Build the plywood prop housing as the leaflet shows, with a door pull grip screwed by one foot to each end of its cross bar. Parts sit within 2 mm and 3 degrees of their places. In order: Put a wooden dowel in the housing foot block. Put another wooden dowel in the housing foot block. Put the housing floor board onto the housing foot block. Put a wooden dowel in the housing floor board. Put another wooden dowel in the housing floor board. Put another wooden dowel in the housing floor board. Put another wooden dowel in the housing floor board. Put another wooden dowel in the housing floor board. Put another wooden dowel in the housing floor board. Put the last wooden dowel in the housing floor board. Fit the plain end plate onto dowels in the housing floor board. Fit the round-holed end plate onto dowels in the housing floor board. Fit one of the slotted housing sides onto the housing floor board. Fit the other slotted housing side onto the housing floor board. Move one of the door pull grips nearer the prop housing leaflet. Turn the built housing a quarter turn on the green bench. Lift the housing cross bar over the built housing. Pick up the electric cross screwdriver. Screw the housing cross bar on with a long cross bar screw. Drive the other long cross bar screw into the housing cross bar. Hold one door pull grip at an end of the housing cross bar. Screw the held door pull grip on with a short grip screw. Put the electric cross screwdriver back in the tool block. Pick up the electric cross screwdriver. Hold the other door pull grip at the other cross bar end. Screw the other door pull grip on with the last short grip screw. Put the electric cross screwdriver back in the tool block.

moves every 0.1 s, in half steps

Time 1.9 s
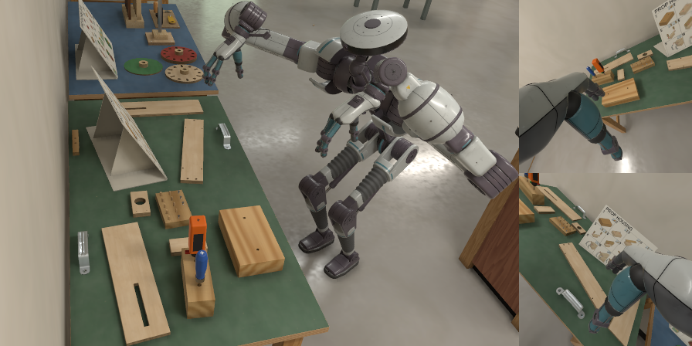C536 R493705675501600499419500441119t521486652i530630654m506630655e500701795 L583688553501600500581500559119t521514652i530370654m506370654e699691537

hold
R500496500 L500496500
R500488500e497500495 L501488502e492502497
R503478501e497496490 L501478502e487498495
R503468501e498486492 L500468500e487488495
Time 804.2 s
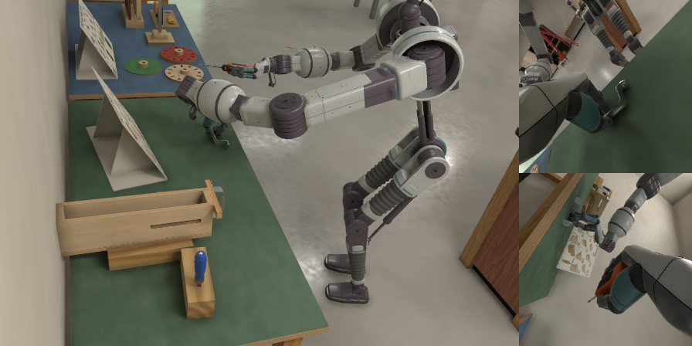C536 R500725738400503501498474403035t521532653i530588655m506588654e658723811 L487764666493596526403500474005t521457654i530432656m506431655e547686582

Lt502480492i500512494m500505496
Lt503474490i499516493m501507496
hold
Li499516493m501508496
hold
hold
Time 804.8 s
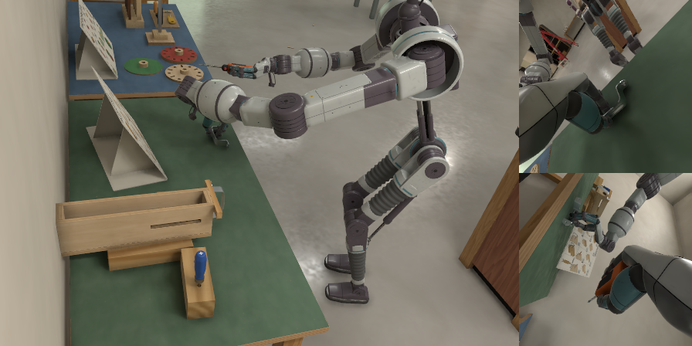C536 R500725738400503501498474403035t521532653i530588655m506588654e658723811 L487764666493596526403500474002t522454653i530432655m506431654e547686582

hold
hold
L503482501
L503462501
L500436500e493468486
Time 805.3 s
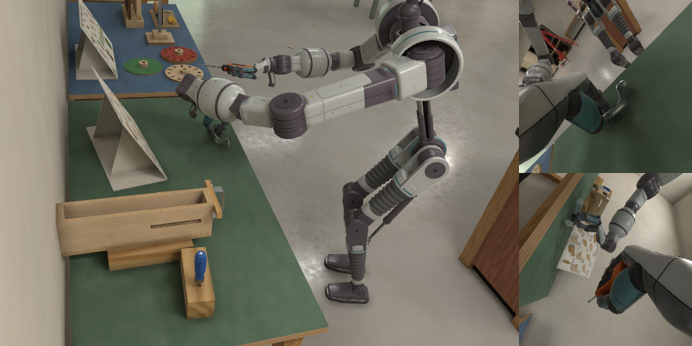C536 R500725738400503501498474403035t521532653i530588655m506588654e658723811 L488760667493596526403500474002t522454653i530432655m506431654e547685581

L502420499e490460485
L500416500e492460484
L502428499499500498500
L500452500
L500470500
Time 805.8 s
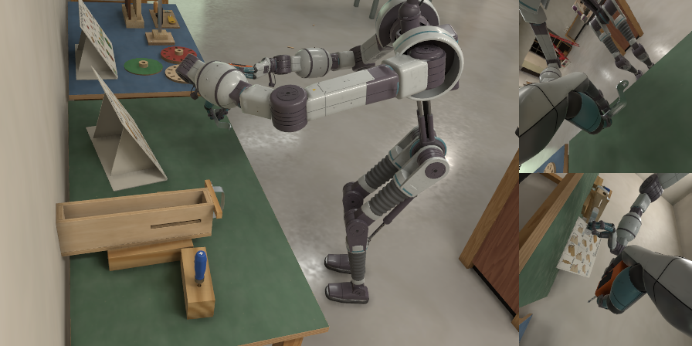C536 R500725738400503501498474403035t521532653i530588655m506588654e658723811 L488742666493597525404500474002t522454653i530432655m506431654e545676577

L500486500
L500490500
hold
L500498500
hold
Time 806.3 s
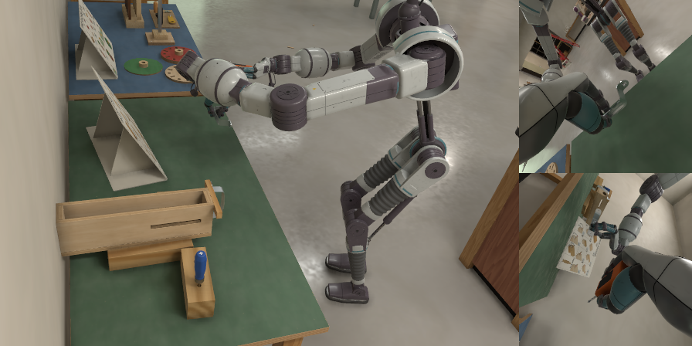C536 R500725738400503501498474403035t521532653i530588655m506588654e658723811 L488740666494597525404500474002t522454653i530432655m506431654e545675577

hold
B499501501
B498504503
B496509507
B493515511
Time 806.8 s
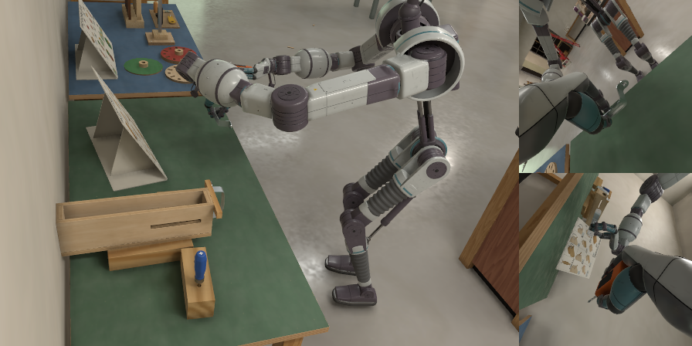C536 R500725737400503500499474403035t521532653i530588655m506588654e657723809 L488740665494597525404500473002t522454653i530432655m506431654e546676574

B490519514
B488523517
B486527520
B484531523
B482534525
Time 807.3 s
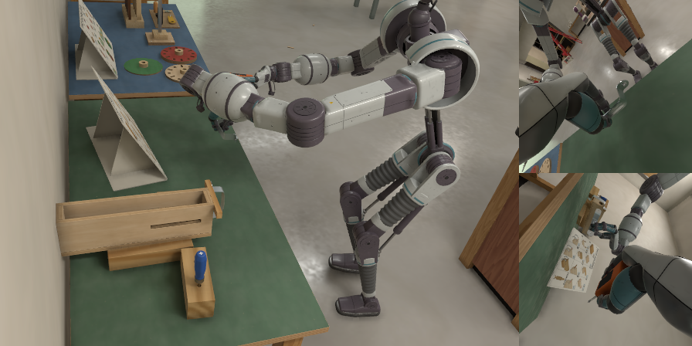C536 R501725711400503494505474404035t521532653i530588655m506588654e653723794 L494740639492597524406500467002t522454653i530432655m506431654e558676553

B481536527
B480537529
B480538529
B479538529
B480538529
